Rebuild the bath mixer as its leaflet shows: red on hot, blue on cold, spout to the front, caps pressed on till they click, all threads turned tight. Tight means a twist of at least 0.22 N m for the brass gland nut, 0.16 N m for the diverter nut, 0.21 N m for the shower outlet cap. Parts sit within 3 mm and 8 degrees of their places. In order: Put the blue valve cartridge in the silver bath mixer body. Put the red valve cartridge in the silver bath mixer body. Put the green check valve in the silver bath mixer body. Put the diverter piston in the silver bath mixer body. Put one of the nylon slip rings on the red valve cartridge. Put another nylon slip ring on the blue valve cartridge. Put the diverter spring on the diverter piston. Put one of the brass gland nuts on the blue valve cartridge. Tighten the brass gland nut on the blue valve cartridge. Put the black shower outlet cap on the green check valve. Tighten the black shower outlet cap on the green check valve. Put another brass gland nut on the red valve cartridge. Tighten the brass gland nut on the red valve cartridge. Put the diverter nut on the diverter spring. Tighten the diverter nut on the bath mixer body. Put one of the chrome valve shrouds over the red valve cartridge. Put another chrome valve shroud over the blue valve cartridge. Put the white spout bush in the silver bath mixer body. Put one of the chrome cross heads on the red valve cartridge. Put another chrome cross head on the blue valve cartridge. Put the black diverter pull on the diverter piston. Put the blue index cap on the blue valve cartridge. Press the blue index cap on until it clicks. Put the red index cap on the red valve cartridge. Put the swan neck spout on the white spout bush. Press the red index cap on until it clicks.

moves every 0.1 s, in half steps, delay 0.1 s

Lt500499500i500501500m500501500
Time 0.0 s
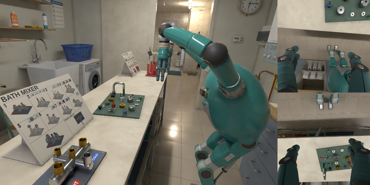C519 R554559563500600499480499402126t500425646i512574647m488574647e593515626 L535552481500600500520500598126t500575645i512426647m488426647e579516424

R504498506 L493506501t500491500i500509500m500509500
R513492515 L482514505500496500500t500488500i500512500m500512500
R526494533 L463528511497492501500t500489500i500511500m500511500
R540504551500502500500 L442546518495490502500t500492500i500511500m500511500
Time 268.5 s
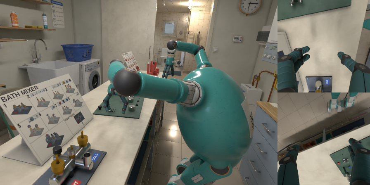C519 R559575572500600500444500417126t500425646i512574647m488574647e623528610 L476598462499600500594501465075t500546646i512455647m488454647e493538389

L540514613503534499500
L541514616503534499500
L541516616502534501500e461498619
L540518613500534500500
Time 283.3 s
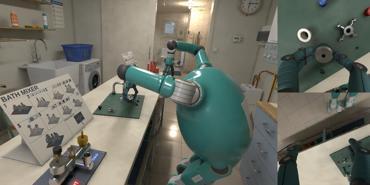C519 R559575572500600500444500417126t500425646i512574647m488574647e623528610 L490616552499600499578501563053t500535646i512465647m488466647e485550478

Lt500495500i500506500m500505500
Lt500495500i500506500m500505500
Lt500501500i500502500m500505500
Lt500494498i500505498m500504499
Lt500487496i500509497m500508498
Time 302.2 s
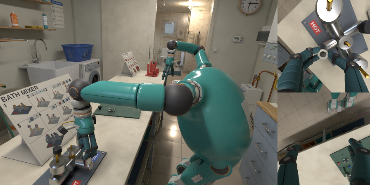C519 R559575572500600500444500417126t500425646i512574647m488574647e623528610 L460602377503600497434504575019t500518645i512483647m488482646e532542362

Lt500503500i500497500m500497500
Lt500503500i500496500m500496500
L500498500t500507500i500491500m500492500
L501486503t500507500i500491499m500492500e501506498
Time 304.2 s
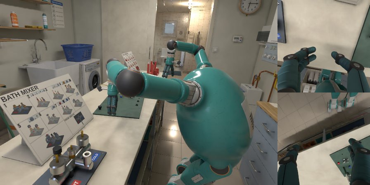C519 R559575572500600500444500417126t500425646i512574647m488574647e623528610 L474596456501600496511503599040t500529646i512472646m488472647e496538386

L519512625502538501500
L520512623500536500500
L520510623502536501500
L520512623503538499500e468502620
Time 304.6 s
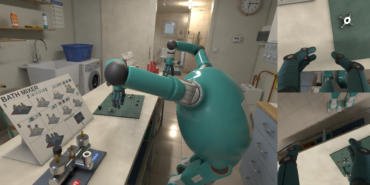C519 R559575572500600500444500417126t500425646i512574647m488574647e623528610 L478599483500600496538503592040t500529646i512472646m488472647e482536410

L521512624503538499500e478500621
L521510624502538501500
L520510623502536501500
L520512623502536501500
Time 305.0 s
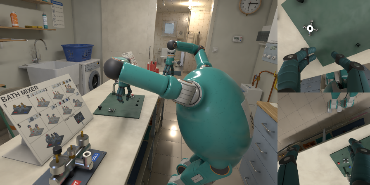C519 R559575572500600500444500417126t500425646i512574647m488574647e623528610 L483601509500600497563503578040t500529646i512472646m488472647e477537436

L520512623502538501500
L520512623502538501500
L520512622503536499500e537516612
L520514623503536499500
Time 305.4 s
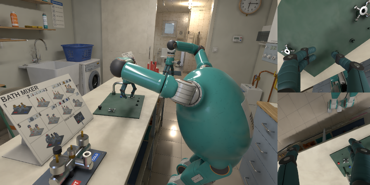C519 R559575572500600500444500417126t500425646i512574647m488574647e623528610 L488604536499600497582502558040t500529646i512472646m488472647e480542463

L518516622504536502500
L519522612504534502500
L514524598502530501500
L509524569502520501500
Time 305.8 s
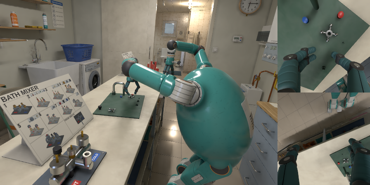C519 R559575572500600500444500417126t500425646i512574647m488574647e623528610 L492607562499600499594501534040t500529646i512472646m488472647e492547488

L504518542502512501500
L499510520
hold
hold
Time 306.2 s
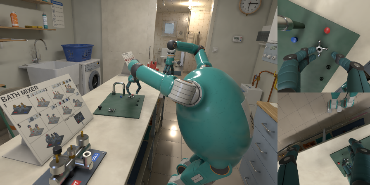C519 R559575572500600500444500417126t500425646i512574647m488574647e623528610 L494611573499600499597501524040t500529646i512472646m488472647e502552499

hold
hold
L498504499501498503500
L497512501501496503500
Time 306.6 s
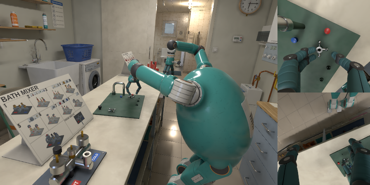C519 R559575572500600500444500417126t500425646i512574647m488574647e623528610 L494612573499600499597501524040t500529646i512472646m488472647e502552498

L497524501
L499532502500496500500
L500530500
L500520500
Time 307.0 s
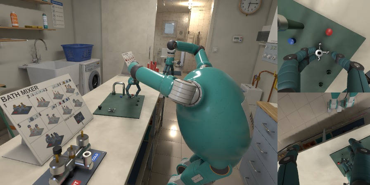C519 R559575572500600500444500417126t500425646i512574647m488574647e623528610 L493617573498600500596502527040t500529646i512472646m488472647e502554499

L500508500
hold
hold
Lt500496500i500504500m500504500
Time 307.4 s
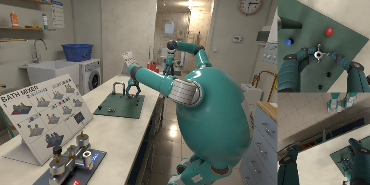C519 R559575572500600500444500417126t500425646i512574647m488574647e623528610 L493619573498600500596502527040t500529646i512472646m488472647e502555499

Lt500495500m500505500
Lt500495500i500504500m500505500
Lt500495500i500504500m500505500
Lt500499500i500504500m500501500
Lt500497499i500501500m500502499
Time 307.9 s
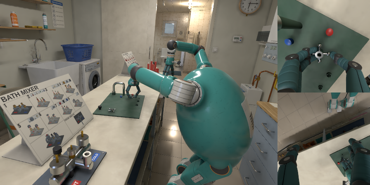C519 R559575572500600500444500417126t500425646i512574647m488574647e623528610 L493618573498600500596502527031t500524646i512476647m488476647e502555499

Lt500492497i500504499m500506498
Lt500487495i500508497m500510497
Lt500486495i500510497m500511497
L497500501t500487496
L494498499
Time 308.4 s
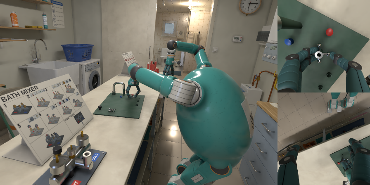C519 R559575572500600500444500417126t500425646i512574647m488574647e623528610 L493619573498600500596502527029t500523645i512476646m488477646e502555499

L496492498
L498482499
L500466500
L500456500
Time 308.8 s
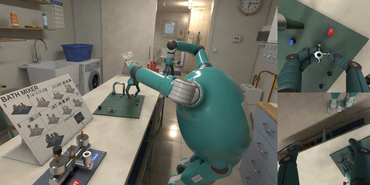C519 R559575572500600500444500417126t500425646i512574647m488574647e623528610 L493617573498600500596502527029t500522645i512476646m488477646e502554498

L502460501
L500474500
L500486500
hold
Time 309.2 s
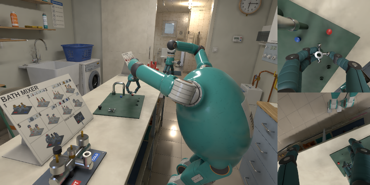C519 R559575572500600500444500417126t500425646i512574647m488574647e623528610 L493609573498600500596502527029t500522645i512476646m488477646e502550498

hold
hold
hold
L498494486500498500500
L494486468500496500500
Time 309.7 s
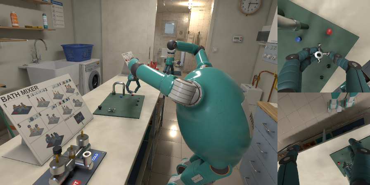C519 R559575572500600500444500417126t500425646i512574647m488574647e623528610 L493609573498600500596502527029t500522645i512476646m488477646e502550498

L486480437500492500500
L481476408500488500500
L476476386500484500500
L475478374498482499500e436470381
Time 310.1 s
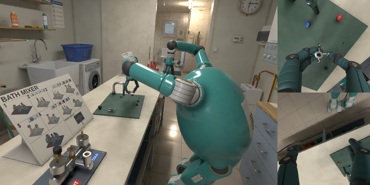C519 R559575572500600500444500417126t500425646i512574647m488574647e623528610 L489604557497600500594503534029t500522645i512476646m488477646e491545485

L475482370498480499500e447472376
L475482370498480499500e460476378
L475482370498480499500e470480376
L474480371498482499500e484480374
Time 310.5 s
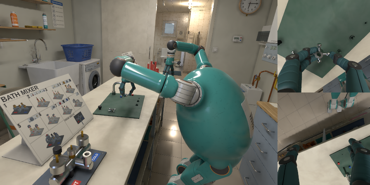C519 R559575572500600500444500417126t500425646i512574647m488574647e623528610 L484600530497600499588503547029t500522645i512476646m488477646e479540459

L474484371497482496500
L473482369497480496500
L472480370498480499500
L475482370497482501500
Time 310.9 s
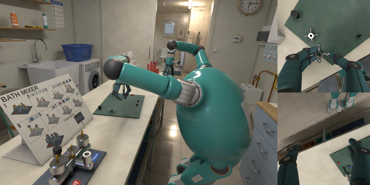C519 R559575572500600500444500417126t500425646i512574647m488574647e623528610 L478596502498600499581502559029t500522645i512476646m488477646e477537431

L477482370498482499500e537492380
L474482371498480499500e547494383
L474482371498480499500e555498389
L474482371498482499500
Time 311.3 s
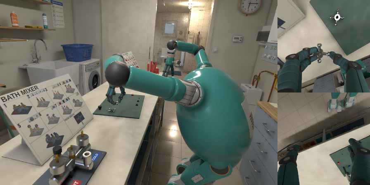C519 R559575572500600500444500417126t500425646i512574647m488574647e623528610 L472592474498600498571503570029t500522645i512476646m488477646e485536404

L473482373498482499500
L473482373498482499500
L476482372499482502500
L476482372497480501500
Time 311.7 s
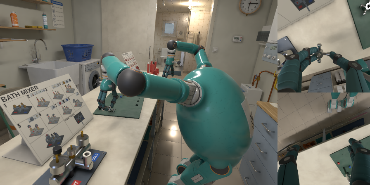C519 R559575572500600500444500417126t500425646i512574647m488574647e623528610 L467588446498600498561503579029t500522645i512476646m488477646e499537383

L474482371498480499500
L473482373498482499500e563512453
L474482371497482501500e557514461
L473482373499482502500e547510472
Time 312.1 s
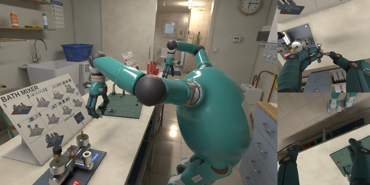C519 R559575572500600500444500417126t500425646i512574647m488574647e623528610 L461585418499600497550503587029t500522645i512476646m488477646e514539370

L476482372499480502500e539506479
L476484372497480501500e529504485
L474486371497482501500e521502490
L474490371497482501500e509500495
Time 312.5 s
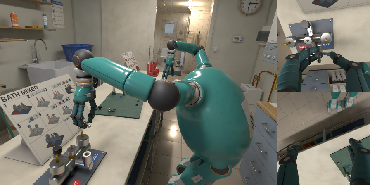C519 R559575572500600500444500417126t500425646i512574647m488574647e623528610 L455581391499600497536503593029t500522645i512476646m488477646e523541365

L475498383499482502500e503500499
L479508398497486501500
L485514426497490501500
L490516457497494501500
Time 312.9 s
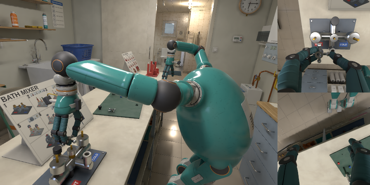C519 R559575572500600500444500417126t500425646i512574647m488574647e623528610 L450581366499600496525504597029t500522645i512476646m488477646e524541365

L494510481
hold
hold
hold
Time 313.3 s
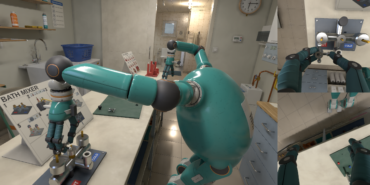C519 R559575572500600500444500417126t500425646i512574647m488574647e623528610 L449583363499600496524504597029t500522645i512476646m488477646e524541365

hold
L489504504t500489497i500510497
L477510506
L468518511
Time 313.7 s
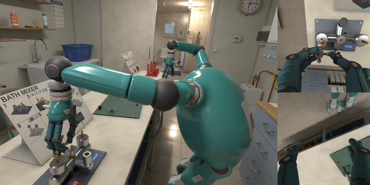C519 R559575572500600500444500417126t500425646i512574647m488574647e623528610 L448584363499600496524505597029t500523645i512476646m488477646e523541365

L466526510
L478528505
L493526501
L500528500
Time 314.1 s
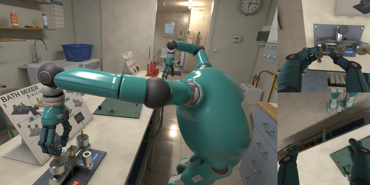C519 R559575572500600500444500417126t500425646i512574647m488574647e623528610 L442589365499600496524505597029t500523645i512477646m488478646e517540368

L500530500
L500530500
L502524501
L502514501
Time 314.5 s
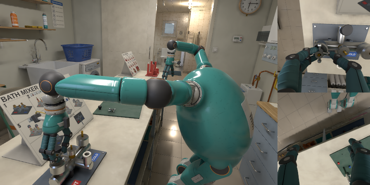C519 R559575572500600500444500417126t500425646i512574647m488574647e623528610 L442596364499600496524505597029t500523645i512477646m488478646e518540368

hold
hold
L499500502501500498500t500491497i500507498m500507498
Lt500497499i500503499m500503499
L499500502500502500500t500501500i500499500m500499500
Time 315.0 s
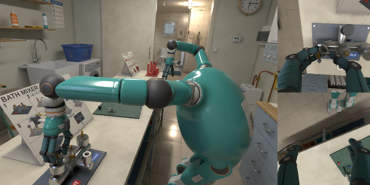C519 R559575572500600500444500417126t500425646i512574647m488574647e623528610 L442597365499600496524504597029t500523645i512476646m488477646e518540368

Lt500502500i500498500m500498500
Lt500503500i500497500m500497500
L500498500t500504500i500497500m500497500
L500486500t500503500
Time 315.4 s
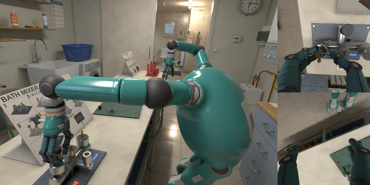C519 R559575572500600500444500417126t500425646i512574647m488574647e623528610 L442597365499600496525504597034t500525645i512474646m488474647e518540368

L500470500500498500500i500499500
L501458503t500501500i500501500
L502454510500500500500t500501500i500501500
L500468531500504500500t500501500e496504500
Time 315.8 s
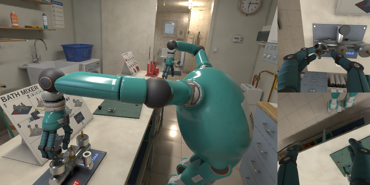C519 R559575572500600500444500417126t500425646i512574647m488574647e623528610 L442591365499600496524504597039t500528645i512472646m488472647e518540368

L498490559500508500500
L495506591501510498500
L494514611501512498500
L495516624501514498500
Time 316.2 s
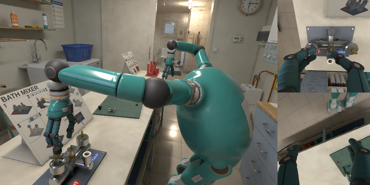C519 R559575572500600500444500417126t500425646i512574647m488574647e623528610 L442588377499600496528504596039t500529645i512473646m488472647e516540368

L496518625500514500500i500499500
L495518627502514501500
L495518627503514499500
L497518628503514499500
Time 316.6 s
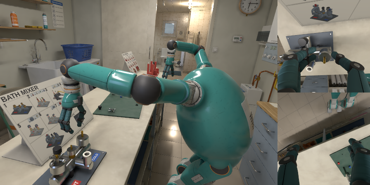C519 R559575572500600500444500417126t500425646i512574647m488574647e623528610 L441591404499600496538504592040t500529645i512472646m488472647e509539373

L503520626502516501500
L510520625502516501500
L515518623501514498500
L522518622501514498500e455492556
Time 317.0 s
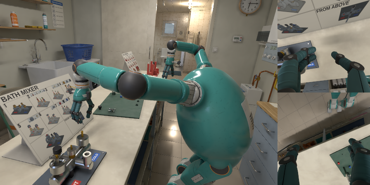C519 R559575572500600500444500417126t500425646i512574647m488574647e623528610 L442595431498600497549503587040t500529645i512472646m488472647e499539382

L529518623502514501500
L536516622502514501500
L541520620503514499500
L541520620503514499500
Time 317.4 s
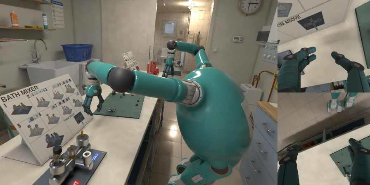C519 R559575572500600500444500417126t500425646i512574647m488574647e623528610 L448599458498600497557503582040t500529645i512472646m488472647e489538395

L540520618502514501500
L540522618500514500500e464502591
L537524619501514498500e469500599
L533526610503512499500
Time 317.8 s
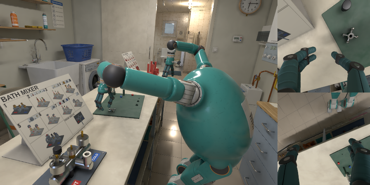C519 R559575572500600500444500417126t500425646i512574647m488574647e623528610 L458604484499600498566503575040t500529645i512472646m488472647e480539413

L526530593502510501500
L517524566502508501500
L509518540
L503510517502502501500
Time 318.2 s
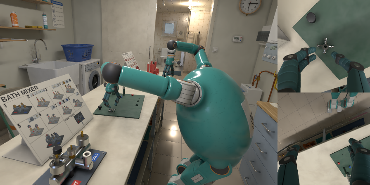C519 R559575572500600500444500417126t500425646i512574647m488574647e623528610 L463610504499600498572502570040t500529645i512472646m488472647e476541431

L500504504
hold
hold
L502508501
L505516504
